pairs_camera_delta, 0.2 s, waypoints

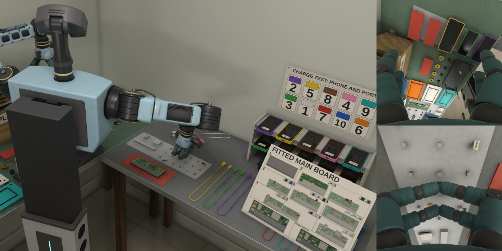R -27 146 1826, -14 81 58, -57 41 -71, 0, tips 19 -7 109, 19 7 110, -19 6 109, -19 -6 109. L -652 -237 1788, -7 84 53, 97 19 -18, 112, tips 19 66 131, 19 -66 131, -19 -66 131, -19 66 131. Base. Camera 1982, 7 -84 -53

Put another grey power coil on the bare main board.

R: position x=-61 y=+0 z=-17 rotation rx=-0.2 ry=-0.2 rz=+0.3 thumb thumb_x=+0 thumb_y=+2 thumb_z=-1 index index_x=+0 index_y=-4 index_z=-3 middle middle_x=+0 middle_y=-3 middle_z=-2 ring ring_x=+0 ring_y=+3 ring_z=-2 | L: position x=+0 y=+0 z=+0 | base forward=+0 left=+0 turn_left=+0.0
